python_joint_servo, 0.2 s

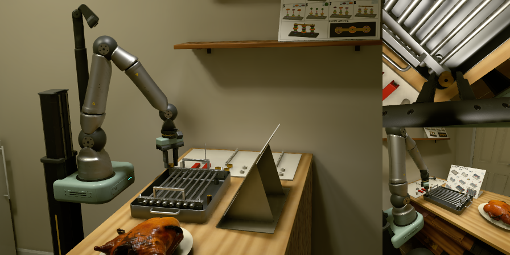R joints -10 7 9 138 -2 35 58, 344 106 81, 0 0 -100, -59 -81 0, 35. Torso joints 496. Base. Camera 1052 -1711 690, -31 92 -23, 95 31 -4
arm.servo_j([-0.183, 0.128, 0.160, 2.409, -0.035, 0.605, 1.005])
arm.gripper.move(0.035)
torso.move(0.496)
base.move(0.000, 0.000, 0.000)

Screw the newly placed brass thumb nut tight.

arm.servo_j([-0.133, 0.130, 0.212, 2.409, -0.046, 0.606, 0.554])
